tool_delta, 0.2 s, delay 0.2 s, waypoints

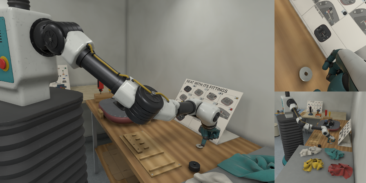R 338 456 754, -1 100 0, 55 0 83, 28, tips 16 17 106, 16 77 108, 6 44 74, -10 40 66, -21 39 60. Base. Camera 473, 0 26 97, 100 -2 0

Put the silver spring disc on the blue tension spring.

R498500500500499500501t500499501i500500500m500500499r500500500l500500500 B499500499
